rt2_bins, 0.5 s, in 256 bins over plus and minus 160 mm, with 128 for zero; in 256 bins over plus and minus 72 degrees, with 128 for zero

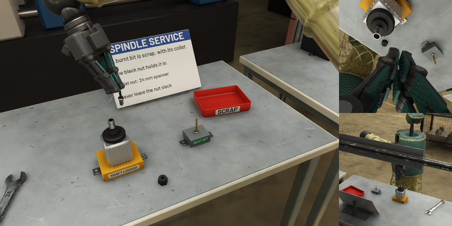R 723 -139 241, -44 -10 -89, 10 -99 7, 4. Base. Camera 203 181 568, 58 -57 -58, -73 -68 -5

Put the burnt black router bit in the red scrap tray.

0 118 41 133 120 98 112 254 128 128 128
